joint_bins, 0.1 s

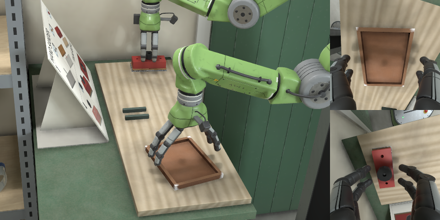R joints 30 1 34 70 130 135 21, 457 -415 75, -1 1 -100, 19 98 1, 63, tips 18 -39 146, 18 39 146, -18 39 147, -18 -39 146. L joints -9 -2 30 79 129 136 -31, 482 137 61, -1 0 -100, 98 20 0, 126, tips 18 84 141, 18 -84 141, -18 -84 141, -18 84 141. Torso joints 826. Base. Camera 849 1221 870, -23 -82 -52, -97 24 6

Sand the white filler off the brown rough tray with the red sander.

128 129 125 127 130 124 129 126 128 128 128 128 128 128 128 128 128 128 128 128 127 129 125 128 131 124 132 255 128 128 128 128 128 128 128 128 128 128 128 128 128 128 128 128
